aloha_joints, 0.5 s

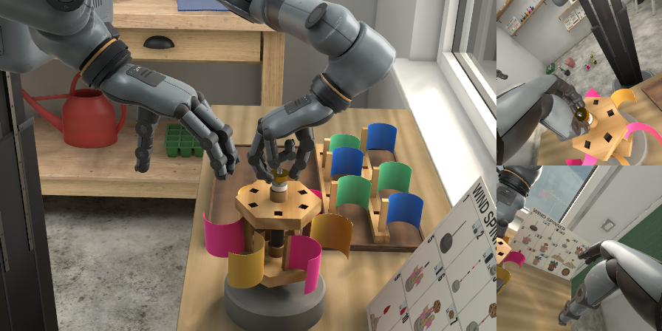R joints 53 124 -59 134 -108 30 -131, 466 -295 379, 22 1 -98, 97 6 22, 96, tips 17 -13 122, 29 106 123, 6 107 125, -18 107 121. L joints 66 16 -51 68 100 -101 -90, 513 -56 257, -4 -2 -100, 88 47 -4, 25, tips 16 -25 123, 25 -67 125, 6 -65 124, -14 -43 57. Torso joints 780. Base. Camera 828 -1047 812, -31 83 -47, 93 36 2
[1.148, 0.278, -0.888, 1.180, 1.743, -1.769, -1.574, 0.26, 0.016, -0.025, 0.123, 0.025, -0.067, 0.125, 0.006, -0.065, 0.124, -0.014, -0.043, 0.057, 0.924, 2.156, -1.027, 2.344, -1.885, 0.516, -2.290, 1.00, 0.017, -0.013, 0.122, 0.029, 0.106, 0.123, 0.006, 0.107, 0.125, -0.018, 0.107, 0.121, 0.780, 0.000, 0.000, 0.000]

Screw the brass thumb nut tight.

[1.147, 0.280, -0.888, 1.183, 1.742, -1.768, -1.570, 0.38, 0.016, -0.020, 0.123, 0.026, -0.073, 0.125, 0.006, -0.073, 0.124, -0.014, -0.042, 0.062, 0.924, 2.156, -1.027, 2.344, -1.885, 0.515, -2.290, 1.00, 0.017, -0.013, 0.122, 0.029, 0.106, 0.124, 0.006, 0.107, 0.125, -0.018, 0.107, 0.121, 0.780, 0.000, 0.000, 0.000]
